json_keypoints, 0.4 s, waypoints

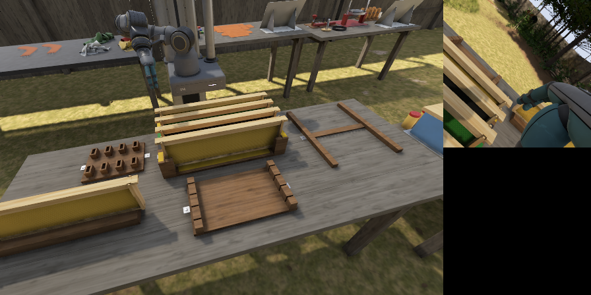R 419 -146 284, 17 5 -99, 99 0 17, 81, tips 13 -10 103, 18 89 104, 3 90 105. Base. Camera 1164 -70 613, -71 16 -69, 24 97 -3
{"arm": {"points": [399.5, -151.6, 402.5, 369.8, -145.8, 276.0, 469.0, -146.3, 292.6], "thumb": [13.1, -10.4, 103.0], "index": [18.0, 88.8, 104.3], "middle": [3.4, 90.0, 105.3]}, "base": [0.0, 0.0, 0.000]}

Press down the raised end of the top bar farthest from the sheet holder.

{"done": true}
